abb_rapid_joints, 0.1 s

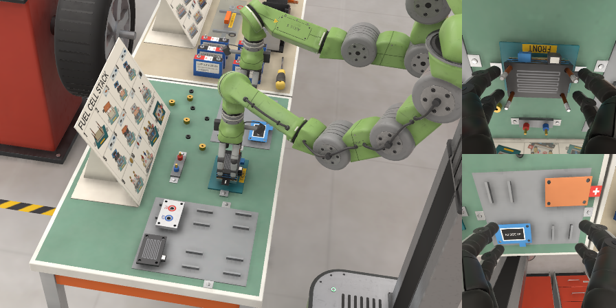R joints 12 -10 82 27 137 124 -144, 523 -290 120, 0 0 -100, -2 -100 0, 108, tips 18 -62 147, 18 62 147, -18 62 147, -18 -61 147. L joints -25 25 13 66 133 130 69, 542 -19 62, 0 0 -100, -1 100 0, 104, tips 18 60 147, 18 -60 147, -18 -60 147, -18 60 146. Torso joints 819. Base. Camera 401 1306 1296, 8 -73 -67, -99 -15 5
T_ROB_R: MoveAbsJ [11.7,-9.6,81.8,27.2,137.0,123.6,-143.6], vmax, fine, tool0;
T_ROB_R: g_MoveTo 107.9;
T_ROB_R: Set_thumb [18.4,-62.0,146.7];
T_ROB_R: Set_index [18.4,61.9,146.8];
T_ROB_R: Set_middle [-18.4,62.0,147.0];
T_ROB_R: Set_ring [-18.4,-61.4,147.0];
T_ROB_L: MoveAbsJ [-25.3,24.6,13.4,65.5,132.9,130.0,68.8], vmax, fine, tool0;
T_ROB_L: g_MoveTo 103.8;
T_ROB_L: Set_thumb [18.4,60.3,146.5];
T_ROB_L: Set_index [18.4,-59.5,146.8];
T_ROB_L: Set_middle [-18.4,-59.7,146.8];
T_ROB_L: Set_ring [-18.4,59.5,146.5];
Set_torso [818.7];
Set_base [0.0,0.0,0.0];

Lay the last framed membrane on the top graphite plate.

T_ROB_R: MoveAbsJ [11.7,-9.7,81.8,27.3,137.0,123.6,-143.6], vmax, fine, tool0;
T_ROB_R: g_MoveTo 108.4;
T_ROB_R: Set_index [18.4,62.4,146.7];
T_ROB_R: Set_middle [-18.4,62.3,146.9];
T_ROB_R: Set_ring [-18.4,-61.7,146.9];
T_ROB_L: MoveAbsJ [-25.2,23.6,17.8,66.4,127.5,137.8,63.4], vmax, fine, tool0;
T_ROB_L: g_MoveTo 106.7;
T_ROB_L: Set_thumb [18.4,62.3,146.5];
T_ROB_L: Set_index [18.4,-61.5,146.8];
T_ROB_L: Set_middle [-18.4,-61.7,146.8];
T_ROB_L: Set_ring [-18.4,61.5,146.5];
Set_base [0.1,0.1,0.0];
